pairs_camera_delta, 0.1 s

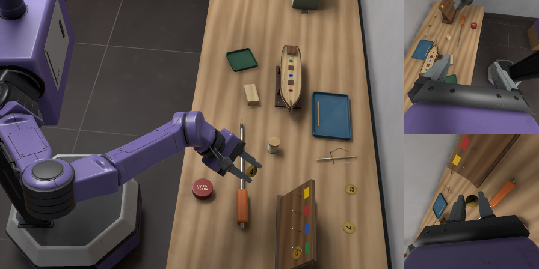R 118 88 1219, 71 48 52, -57 82 2, 31. L -14 -430 1368, 6 100 4, -99 5 15, 94. Base. Camera 1170, 1 -60 -80

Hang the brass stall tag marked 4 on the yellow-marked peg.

R: position x=+14 y=+21 z=-14 rotation rx=+4.5 ry=+10.0 rz=+2.5 grip=-4 | L: position x=+0 y=+0 z=+0 | base forward=+0 left=+0 turn_left=+0.0
